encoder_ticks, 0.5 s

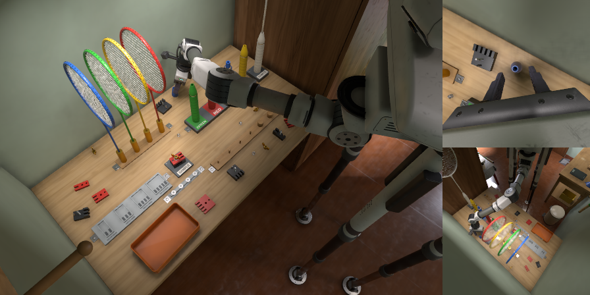R joints 4 91 118 61 96 61 99, 862 -317 61, 34 6 -94, 17 -99 0, 52. Torso joints 657. Base. Camera 455 554 1092, 12 -51 -85, -97 -23 0
2091,3085,3394,2745,3143,2745,3174,52,657,0,0,2048

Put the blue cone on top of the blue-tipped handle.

2113,3038,3403,2674,3149,2718,3204,52,657,0,0,2048
